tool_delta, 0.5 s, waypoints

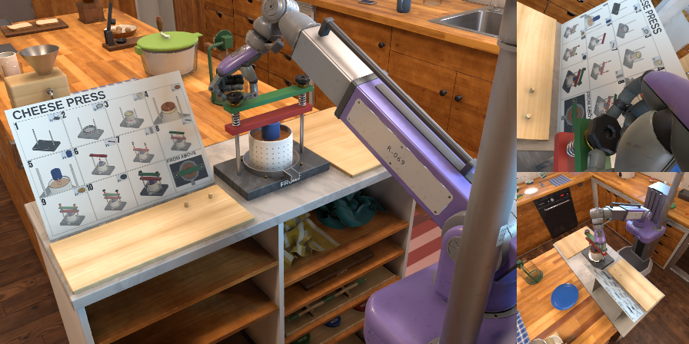R -69 468 1136, 1 100 0, -100 0 -6, 15, tips 17 24 105, 17 73 105, 7 35 84, -9 31 76, -18 31 67. Camera 698, -2 50 86, 100 3 0

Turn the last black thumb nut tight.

R502500500500500625485t500507498i501491497m500497492r500498493l502499492
